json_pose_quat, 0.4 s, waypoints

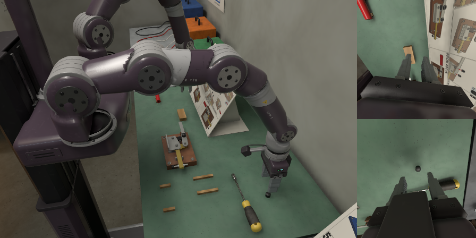R 561 -179 72, 0 1 -100, -11 -99 -1, 54. L 392 380 131, 0 0 -100, 94 -35 0, 28. Base. Camera 213 -694 758, 10 80 -59, 99 -16 -6
{"right": {"position": [0.561, -0.179, 0.072], "rotation": [0.004, -0.999, 0.054, -0.002], "gripper": 0.054}, "left": {"position": [0.392, 0.380, 0.131], "rotation": [0.001, 0.820, 0.572, -0.001], "gripper": 0.028}, "base": [0.000, 0.000, 0.000]}

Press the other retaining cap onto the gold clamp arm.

{"right": {"position": [0.563, -0.181, 0.054], "rotation": [0.003, -0.999, 0.053, -0.003], "gripper": 0.057}, "left": {"position": [0.392, 0.382, 0.131]}, "base": [0.001, 0.000, 0.000]}
